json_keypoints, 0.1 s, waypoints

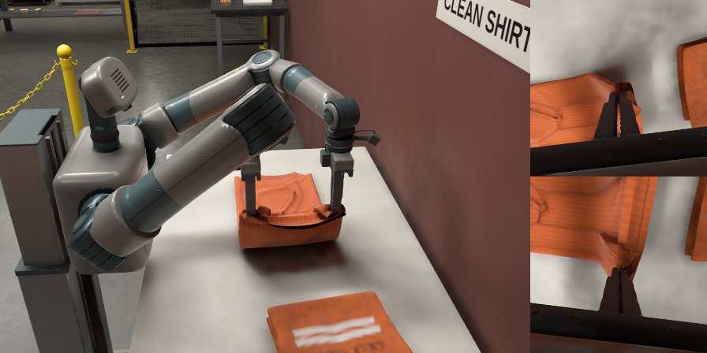R 392 13 993, 0 0 -100, 0 -100 0, 3. L 617 13 992, 0 0 -100, 0 -100 0, 6. Base. Camera 337 -1161 1733, 7 87 -48, 100 -8 -1
{"right": {"points": [392.2, 13.2, 1113.0, 392.1, 24.2, 992.9, 392.2, 1.7, 993.0]}, "left": {"points": [616.7, 12.5, 1112.1, 616.6, -0.1, 992.0, 616.7, 25.9, 992.1]}, "base": [0.0, 0.0, 0.000]}

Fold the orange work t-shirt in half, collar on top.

{"right": {"points": [392.2, 11.3, 1113.0, 392.0, 21.8, 992.9, 391.9, 0.2, 993.0]}, "left": {"points": [616.7, 12.1, 1112.0, 616.5, -2.8, 992.2, 616.4, 24.7, 991.9]}, "base": [0.0, 24.1, 0.000]}
